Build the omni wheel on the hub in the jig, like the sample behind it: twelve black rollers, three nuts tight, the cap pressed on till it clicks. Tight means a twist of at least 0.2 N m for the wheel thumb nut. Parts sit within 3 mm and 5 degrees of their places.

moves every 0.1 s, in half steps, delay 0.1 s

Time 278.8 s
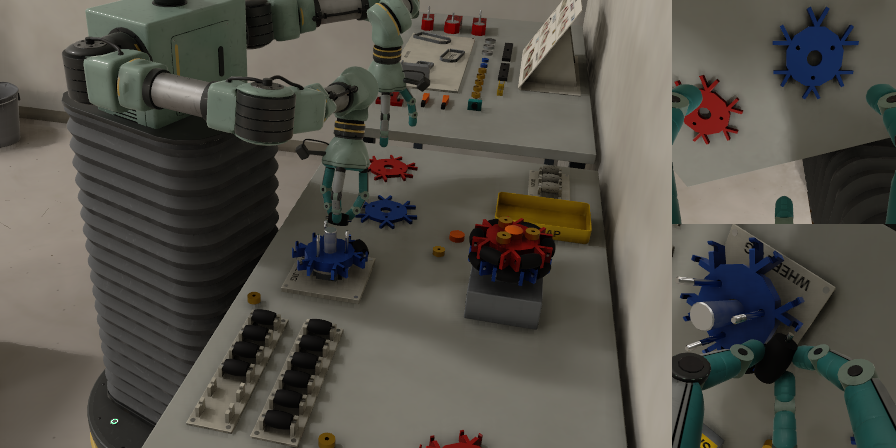C529 R505680582491594467524534591022t500474647i513508648m487508648e471612543 L528659644500600499498499400139t500578647i567461646m433461647e536606714

hold
hold
hold
hold
hold
R496498498
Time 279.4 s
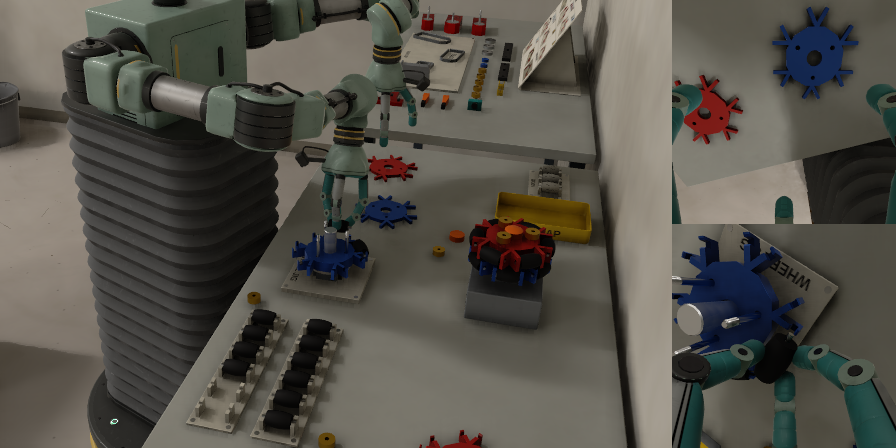C529 R505682581492594467523534591022t500474647i513508648m487508648e471614543 L528659644500600499498499400139t500578647i567461646m433461647e536606714

hold
R497498497
R495498496
hold
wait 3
R498498499498500499500
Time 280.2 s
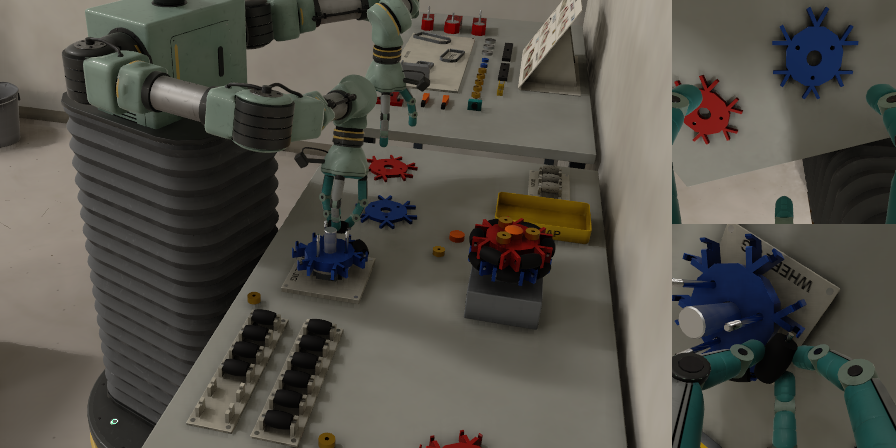C529 R504683581492594467523534591022t500474647i513508648m487508648e471614542 L528659644500600499498499400139t500578647i567461646m433461647e536606714

R496500498
R496502498
R496506498
R496510498
R498512499
R498514499
